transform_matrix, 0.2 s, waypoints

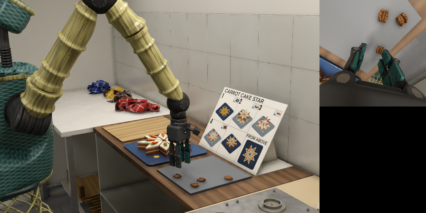R 556 -471 72, 1 1 -100, -95 -32 -1, 44. Base. Camera -272 -1744 677, 49 84 -25, 86 -51 -4
matrix: 0.319 -0.948 0.005 0.556 -0.948 -0.319 0.005 -0.471 -0.003 -0.007 -1.000 0.072; gripper: 0.044
base: 0.000 0.000 0.000

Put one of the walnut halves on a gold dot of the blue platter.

matrix: 0.319 -0.948 0.003 0.544 -0.948 -0.319 -0.003 -0.494 0.003 -0.002 -1.000 0.063
